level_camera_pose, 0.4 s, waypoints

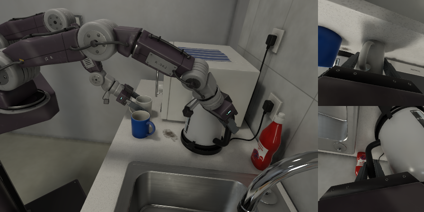R 269 361 500, 63 76 18, -39 11 91, 23. L -40 462 771, 83 56 0, 0 0 100, 78. Camera 1421, 3 50 86, 100 -6 0
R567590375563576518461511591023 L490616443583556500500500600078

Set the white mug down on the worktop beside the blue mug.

R567592374562576521461506592000 L490616443583556500500500600068
